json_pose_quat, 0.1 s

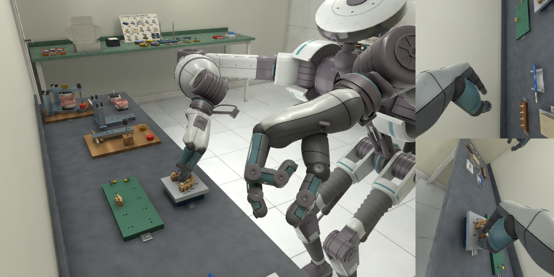R 748 -16 59, 41 -12 -90, 49 86 11, 5, tips 21 41 154, 23 78 155, 9 55 82. L 806 422 263, 54 46 -70, -71 70 -8, 10, tips 21 -36 153, 23 -80 155, 9 -55 93. Base. Camera 1046 670 527, -43 -79 -44, -88 48 0
{"right": {"position": [0.748, -0.016, 0.059], "rotation": [0.221, 0.261, 0.940, -0.005], "gripper": 0.005, "thumb": [0.021, 0.041, 0.154], "index": [0.023, 0.078, 0.155], "middle": [0.009, 0.055, 0.082]}, "left": {"position": [0.806, 0.422, 0.263], "rotation": [0.369, -0.372, 0.844, 0.113], "gripper": 0.010, "thumb": [0.021, -0.036, 0.153], "index": [0.023, -0.080, 0.155], "middle": [0.009, -0.055, 0.093]}, "base": [0.000, 0.000, 0.000]}

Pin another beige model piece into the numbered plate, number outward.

{"right": {"position": [0.748, -0.016, 0.069], "gripper": 0.014, "thumb": [0.021, 0.034, 0.153], "index": [0.023, 0.081, 0.154], "middle": [0.009, 0.056, 0.087]}, "left": {"position": [0.807, 0.422, 0.263], "thumb": [0.022, -0.037, 0.154], "index": [0.023, -0.079, 0.155]}}
